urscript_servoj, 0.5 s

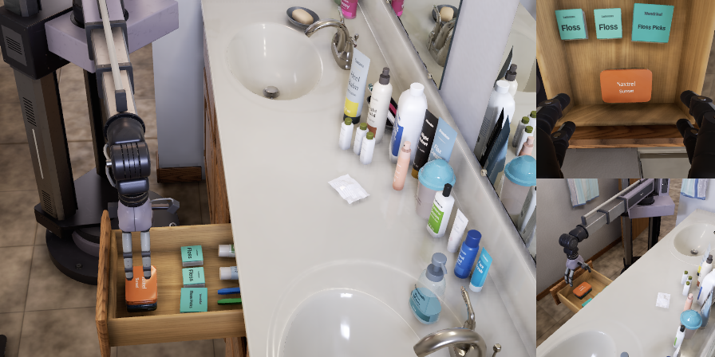R joints 38 160 160 0 -90 7, 681 -490 783, 0 0 -100, 71 -70 0, 124, tips 19 -70 147, 18 70 147, -18 70 147, -18 -70 146. Torso joints 699. Camera 1509 -1216 1921, -43 63 -65, 79 60 5
servoj([0.6592, 0.160, 0.160, -0.0026, -1.5737, 0.1220])
rq_move(4)
set_thumb([0.019, -0.070, 0.147])
set_index([0.018, 0.070, 0.147])
set_middle([-0.018, 0.070, 0.147])
set_ring([-0.018, -0.070, 0.146])
set_torso([0.699])

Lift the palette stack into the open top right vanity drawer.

set_index([0.018, 0.069, 0.147])
set_ring([-0.018, -0.070, 0.147])
set_torso([0.716])
